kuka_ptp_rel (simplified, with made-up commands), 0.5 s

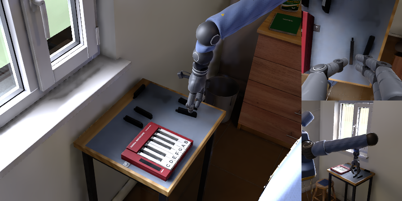R joints 115 43 -124 122 -65 4 -125, 653 -227 57, 5 2 -100, 35 -94 0, 19, tips 0 -22 176, 15 20 178, -15 20 178. Torso joints 594. Base. Camera -26 773 1098, 52 -56 -65, -72 -69 2

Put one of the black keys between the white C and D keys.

PTP_REL {A1 -2.22, A2 -0.45, A3 -0.31, A4 -0.46, A5 0.96, A6 -2.02, A7 0.41}
GRIP(18.7)
